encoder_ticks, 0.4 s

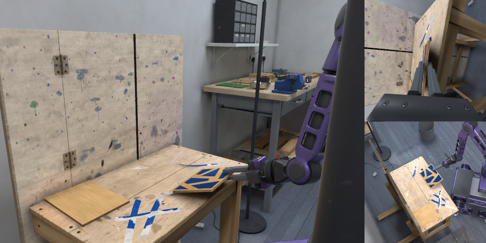R joints 32 51 16 135 -50 -62 -109, 502 44 47, 77 52 -37, -24 -29 -92, 10. Torso joints 62. Camera -289 321 436, 95 -16 -26, -16 -99 1
2410,2631,2231,3583,1484,1347,807,10,62

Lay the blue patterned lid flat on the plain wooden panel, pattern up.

2409,2623,2233,3587,1486,1350,810,0,62
